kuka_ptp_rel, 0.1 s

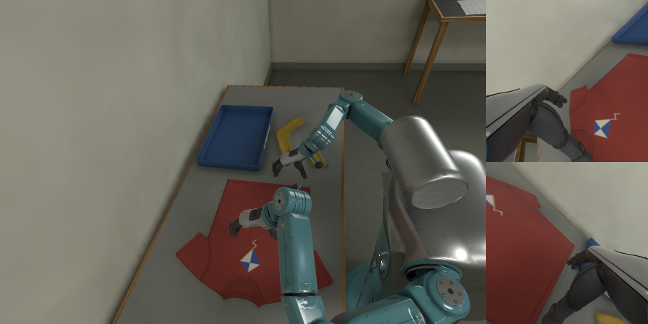R joints 100 60 -76 135 59 -87 73, 494 -213 93, 0 0 -100, 100 1 0, 96, tips 15 -12 123, 21 105 124, 4 106 125. L joints 119 37 -73 111 73 -98 69, 550 136 225, 0 0 -100, -100 0 0, 96, tips 15 12 123, 21 -105 124, 4 -106 125. Torso joints 159. Base. Camera 403 530 962, 25 -65 -72, -97 -23 -12

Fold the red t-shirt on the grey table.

R: PTP_REL {A1 -0.15, A2 0.00, A3 -0.08, A4 0.18, A5 -0.22, A6 0.00, A7 0.19}
R: GRIP(82.8)
R: SET_thumb({thumb_x 0.0, thumb_y 3.4, thumb_z 0.1})
R: SET_index({index_x 0.0, index_y -3.3, index_z 0.1})
R: SET_middle({middle_x 0.0, middle_y -4.5, middle_z 0.0})
L: PTP_REL {A1 -0.72, A2 1.77, A3 0.12, A4 2.03, A5 -0.12, A6 0.23, A7 0.25}
L: GRIP(82.7)
L: SET_thumb({thumb_x 0.0, thumb_y -3.3, thumb_z 0.1})
L: SET_index({index_x 0.0, index_y 3.3, index_z 0.1})
L: SET_middle({middle_x 0.0, middle_y 4.5, middle_z 0.0})
